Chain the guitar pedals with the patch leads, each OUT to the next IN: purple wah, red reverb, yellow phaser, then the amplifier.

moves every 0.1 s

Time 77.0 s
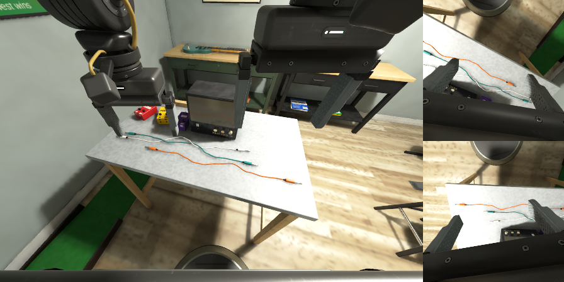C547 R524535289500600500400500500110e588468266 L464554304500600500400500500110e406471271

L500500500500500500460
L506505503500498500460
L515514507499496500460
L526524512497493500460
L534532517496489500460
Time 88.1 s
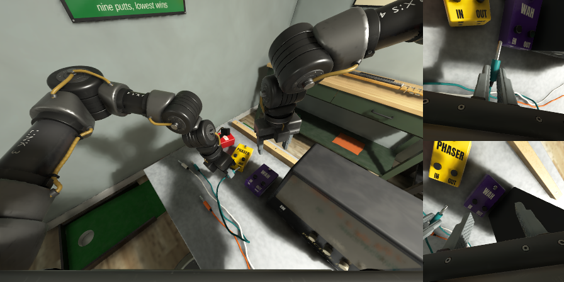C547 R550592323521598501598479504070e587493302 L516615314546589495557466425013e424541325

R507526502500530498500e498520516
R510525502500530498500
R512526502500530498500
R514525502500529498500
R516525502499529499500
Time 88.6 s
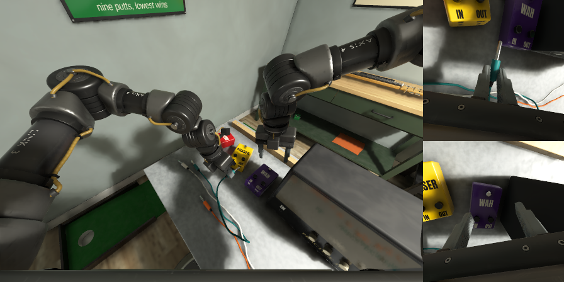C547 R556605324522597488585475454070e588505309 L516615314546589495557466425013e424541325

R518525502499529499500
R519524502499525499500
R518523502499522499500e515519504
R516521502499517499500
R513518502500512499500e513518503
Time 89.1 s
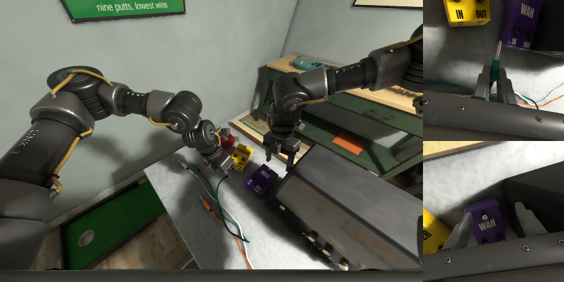C547 R565617325517596478560472425070e597516312 L516616314546589495557466425013e424541325

R508510502500506499500e510514502
R503503501e504507501
hold
hold
hold
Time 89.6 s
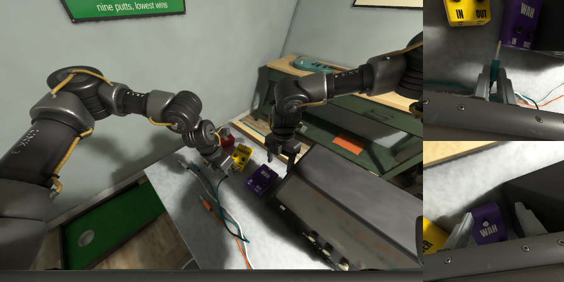C547 R566619325517596478557472423070e599520313 L516615314546589495557466425013e424541325

hold
R501512503500497500464 L505504490
R501523506500495500500 L510509479500499500500
R500530505500496500500 L515514470500498500500
R500528502 L517516466500498500500
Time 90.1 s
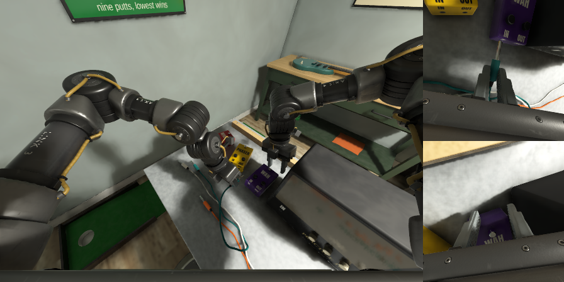C547 R566628327518596478561472426039e597525315 L520620305546588496558466426013e429544325

R500524500e496515506 L517517464500498500500
R500518499 L516516468500498500500
R498509498 L514518478
R496504497 L512522489
R496500498 L510521498
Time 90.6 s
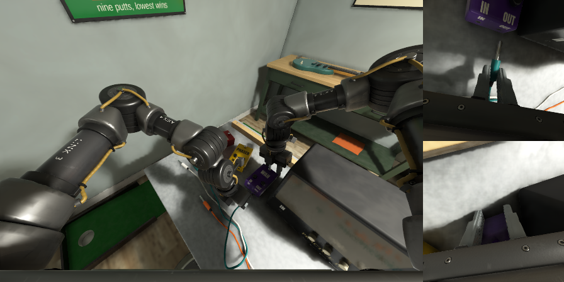C547 R565635326518596479561472426034e596531318 L528630293546589496560466427013e443552326

L507516503
L503509503
L500503501
hold
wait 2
L502499502
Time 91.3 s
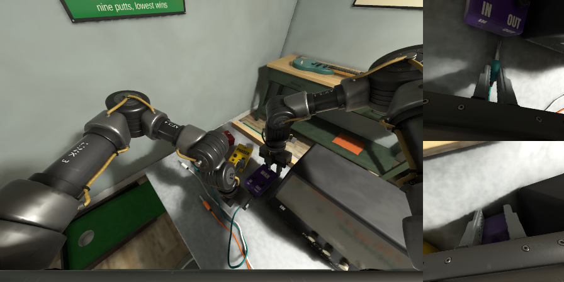C547 R565634326518596479561472426034e596531318 L529633294546589497560466427013e444556325

L505499504
L506499504
L506500504
L506500505
L506500505
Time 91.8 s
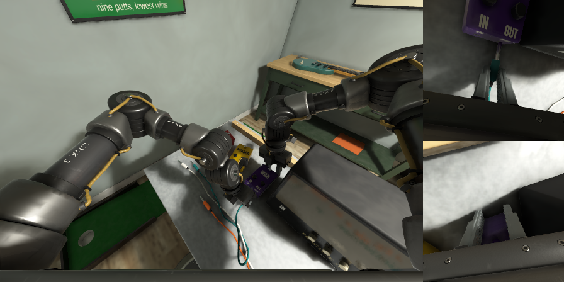C547 R565634326518596479561472426034e596531318 L532633296546589497560466427013e446556325

L505499503
L502500501501500499500
hold
hold
hold
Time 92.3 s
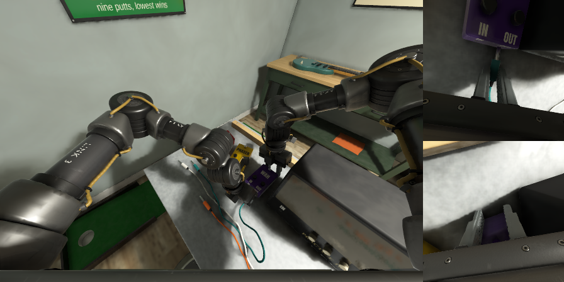C547 R565634326518596479561472426034e596530318 L533633297547588497559466427013e447557325

L503499502
L506499505
L508499507
L509498508
L510497509
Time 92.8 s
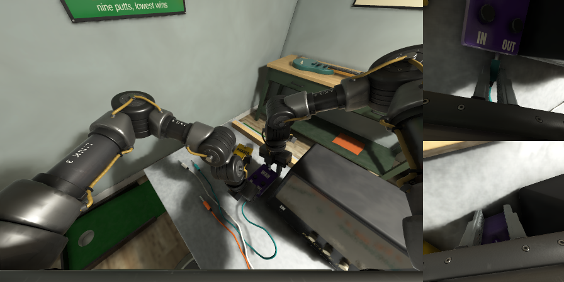C547 R565634326518596479561472426034e596530318 L536633299546589496560466427013e448556325

L512496512
L515496514e507496499
L518495516e508495499
L516496515
L515495514
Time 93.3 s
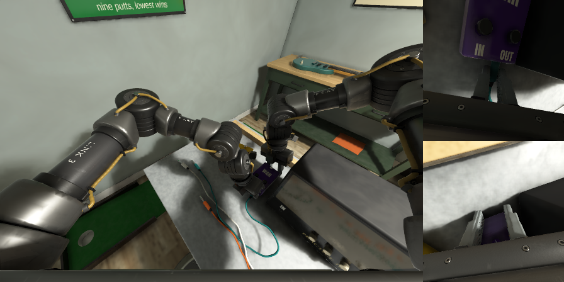C547 R567634328519596479560472425034e596530317 L539633303544590494559466427013e452554324

L514495513
R491502493499499502500 L511495511
L499498500
L491499493
R494501495 L489500490
